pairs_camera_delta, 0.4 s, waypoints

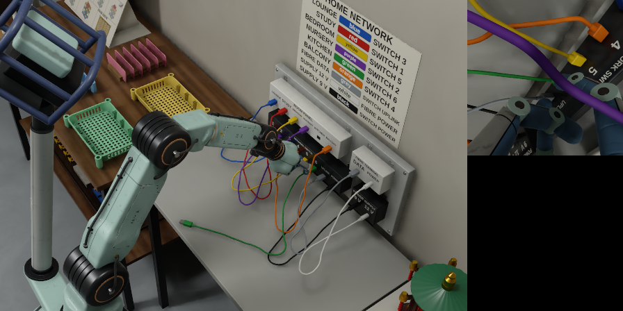R 189 43 1866, 49 37 79, 66 -75 -6, 31, tips 0 28 102, 18 10 147, -18 10 147. Base. Camera 1465, 1 -72 -70

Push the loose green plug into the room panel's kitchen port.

position x=-125 y=+10 z=-95 rotation rx=-3.0 ry=-16.8 rz=-9.3 grip=+1 thumb thumb_x=+0 thumb_y=+0 thumb_z=+0 index index_x=+0 index_y=+0 index_z=+0 middle middle_x=+0 middle_y=+0 middle_z=+0 | base forward=+0 left=+0 turn_left=+0.0
